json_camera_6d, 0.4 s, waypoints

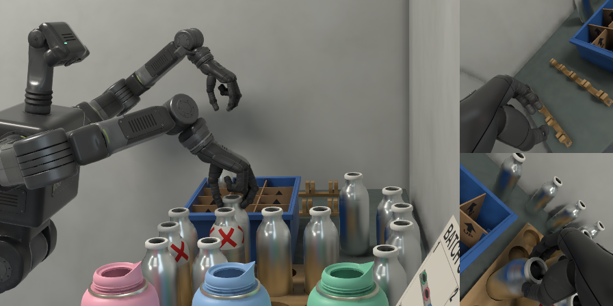R 7 103 1602, 6 98 21, 100 -5 -1, 33, tips 15 20 125, 24 69 126, 6 69 125, -10 40 66, -21 39 59. L -21 -137 2234, 5 98 20, -92 -3 39, 26, tips 15 -27 124, 21 -68 126, 4 -67 125, -9 -33 67, -20 -33 62. Base. Camera 1384, -5 -98 -21
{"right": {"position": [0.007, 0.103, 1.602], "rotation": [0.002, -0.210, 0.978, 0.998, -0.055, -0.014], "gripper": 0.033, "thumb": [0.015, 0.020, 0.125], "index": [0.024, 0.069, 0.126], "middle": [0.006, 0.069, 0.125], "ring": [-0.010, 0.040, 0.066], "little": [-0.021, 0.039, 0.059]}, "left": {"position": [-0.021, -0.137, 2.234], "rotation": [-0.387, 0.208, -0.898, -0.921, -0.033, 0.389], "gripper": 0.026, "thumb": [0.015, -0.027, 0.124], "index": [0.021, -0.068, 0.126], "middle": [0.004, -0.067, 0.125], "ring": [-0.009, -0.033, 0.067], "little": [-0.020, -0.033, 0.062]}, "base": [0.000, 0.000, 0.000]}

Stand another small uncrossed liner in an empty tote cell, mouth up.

{"right": {"position": [0.007, 0.104, 1.603], "rotation": [0.002, -0.210, 0.978, 0.998, -0.055, -0.014], "gripper": 0.016, "thumb": [0.016, 0.036, 0.121], "index": [0.023, 0.061, 0.124], "middle": [0.006, 0.061, 0.123], "ring": [-0.010, 0.040, 0.063], "little": [-0.020, 0.039, 0.056]}, "left": {"position": [-0.021, -0.137, 2.234], "rotation": [-0.387, 0.208, -0.898, -0.921, -0.033, 0.389], "gripper": 0.025, "thumb": [0.016, -0.028, 0.124], "index": [0.021, -0.068, 0.126], "middle": [0.004, -0.066, 0.124], "ring": [-0.010, -0.033, 0.068], "little": [-0.020, -0.034, 0.063]}, "base": [0.000, 0.000, 0.000]}
